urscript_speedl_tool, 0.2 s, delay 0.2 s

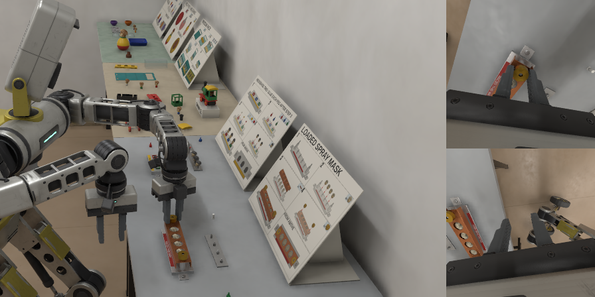R -208 743 1094, 0 100 0, -94 0 -33, 36. L -79 808 1300, 0 100 -1, 84 0 54, 24. Base. Camera 864, 3 41 91, 100 -7 0

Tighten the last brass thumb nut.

speedl(in_tool([0.000, 0.000, 0.000, 0.00, 0.00, 0.00]), a=5) # right
rq_move(171) # right
speedl(in_tool([0.000, 0.001, 0.000, 0.01, 0.00, 2.06]), a=5) # left
rq_move(255) # left
set_base([0.000, 0.000, 0.00])
